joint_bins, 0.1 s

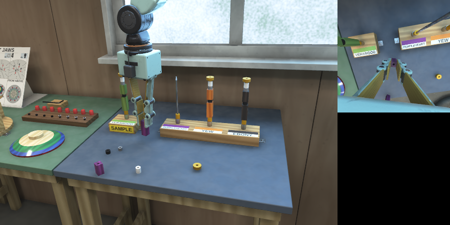R joints 8 51 85 0 43 100, 915 -126 87, 0 0 -100, -95 31 -1, 19. Torso joints 156. Base. Camera 562 721 515, 27 -87 -41, -96 -28 -5

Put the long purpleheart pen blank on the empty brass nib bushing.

130 123 129 128 132 121 17 128 128 128 128
